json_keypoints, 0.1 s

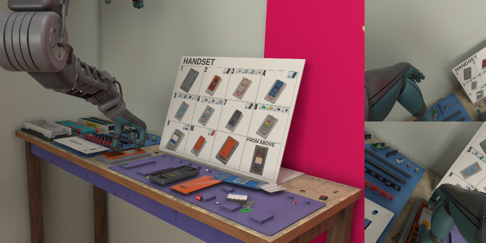R 279 -123 10, 0 5 -100, 100 -5 0, 27, tips 16 18 107, 17 76 108, 7 44 67, -10 41 60. L 340 -21 445, 0 0 -100, -100 0 0, 96, tips 15 12 123, 21 -106 124, 4 -106 125, -13 -107 122. Base. Camera -343 -997 296, 68 71 -18, 73 -69 2
{"right": {"points": [278.9, -129.1, 129.8, 255.7, -121.7, 10.0, 302.5, -123.8, 10.0], "thumb": [16.3, 17.9, 106.9], "index": [16.6, 75.8, 107.7], "middle": [6.5, 43.7, 67.0], "ring": [-9.8, 41.0, 60.2]}, "left": {"points": [339.7, -20.8, 565.4, 281.7, -20.8, 445.5, 397.7, -20.8, 445.4], "thumb": [15.1, 12.0, 123.1], "index": [21.1, -105.7, 124.2], "middle": [4.0, -106.3, 125.3], "ring": [-12.5, -106.9, 121.6]}, "base": [0.0, 0.0, 0.000]}

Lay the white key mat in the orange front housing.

{"right": {"points": [278.9, -129.0, 138.7, 255.4, -121.6, 18.9, 302.8, -123.8, 18.8], "thumb": [16.2, 17.9, 107.3], "index": [16.7, 75.7, 107.8], "middle": [6.6, 43.8, 72.9], "ring": [-9.8, 40.4, 64.6]}, "left": {"points": [340.0, -20.9, 565.4, 282.0, -20.8, 445.4, 398.0, -20.8, 445.4]}, "base": [-0.1, 0.0, 0.000]}
